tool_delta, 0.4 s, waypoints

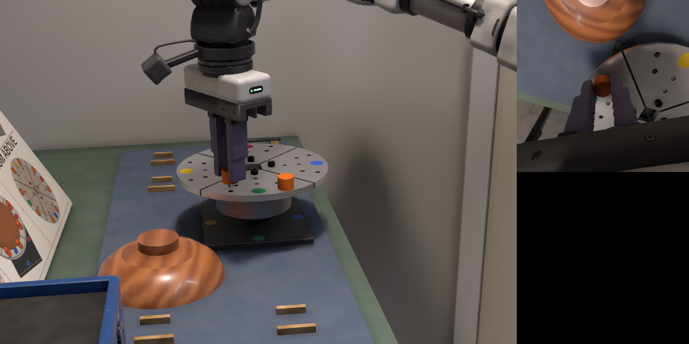R -43 321 883, 0 100 -1, -62 1 78, 18. Camera 446, -1 35 94, 100 3 0

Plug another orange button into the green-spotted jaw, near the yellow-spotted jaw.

R499500509500500500491
